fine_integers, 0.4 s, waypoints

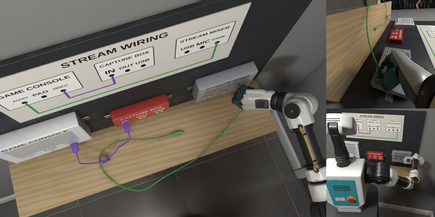R 590 -432 969, 76 -12 -64, 15 99 0, 1, tips 19 35 107, 19 56 108, 7 46 62, -10 43 56, -22 42 51. Base. Camera 383 -12 2037, 25 -14 -96, -48 -88 0
58950,-43151,96904,1726,22643,-792,125,1879,3463,10651,1855,5611,10788,655,4566,6246,-1003,4347,5594,-2222,4152,5098,0,0,0

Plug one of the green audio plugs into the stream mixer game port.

59572,-43266,97104,1722,22507,-820,60,2055,5556,9323,2321,3723,9410,657,4564,6253,-1014,4355,5580,-2189,4146,5115,4,-42,-9
